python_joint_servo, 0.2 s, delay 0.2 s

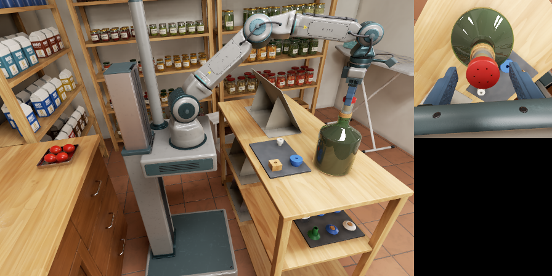R joints -11 46 -39 60 27 82 18, 683 -88 1120, -1 -1 -100, -65 -76 1, 70. Torso joints 565. Base. Camera 100 -857 1488, 4 85 -53, 99 -9 -6
arm.servo_j([-0.189, 0.806, -0.684, 1.045, 0.471, 1.438, 0.308])
arm.gripper.move(0.070)
torso.move(0.565)
base.move(0.000, 0.000, 0.000)

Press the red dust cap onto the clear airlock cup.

arm.servo_j([-0.179, 0.793, -0.685, 0.997, 0.463, 1.492, 0.319])
